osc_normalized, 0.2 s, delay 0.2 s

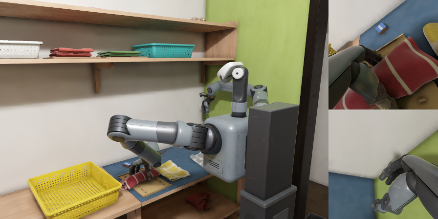R 701 -419 275, 0 0 -100, 91 -42 0, 45, tips 17 16 124, 26 78 124, 6 78 125, -15 78 121. L 510 240 21, 0 0 -100, -97 -25 0, 96, tips 17 12 122, 29 -104 124, 6 -107 125, -18 -106 121. Base. Camera -602 804 663, 82 -53 -20, -55 -84 -2

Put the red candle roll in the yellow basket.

[0.000, 0.000, 0.000, 0.000, 0.000, 0.000, 0.06, 0.000, 0.000, 0.000, 0.000, 0.000, 0.000, 0.000, 0.000, 0.000, 0.000, 0.000, 0.000, 0.000, 0.000, 0.000, 0.000, 0.000, 0.000, -0.41, 0.000, -0.019, -0.002, 0.000, 0.035, 0.002, 0.000, 0.048, 0.000, 0.004, 0.044, 0.000, 0.000, 0.000, 0.000]
